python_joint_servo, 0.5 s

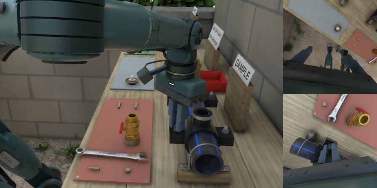R joints 102 54 -112 97 -85 77 23, 479 -288 86, 1 0 -100, -33 94 0, 12. L joints 109 49 -87 107 -73 103 -119, 416 204 263, 0 0 -100, 0 -100 0, 110. Torso joints 408. Base. Camera 237 -776 413, 27 86 -42, 95 -30 1
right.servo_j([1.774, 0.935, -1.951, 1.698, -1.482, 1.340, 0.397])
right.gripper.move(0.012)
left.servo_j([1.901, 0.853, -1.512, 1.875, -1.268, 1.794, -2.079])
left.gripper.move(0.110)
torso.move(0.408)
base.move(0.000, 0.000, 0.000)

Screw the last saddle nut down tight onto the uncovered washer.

right.servo_j([1.791, 0.934, -1.975, 1.696, -1.466, 1.323, 1.511])
right.gripper.move(0.000)
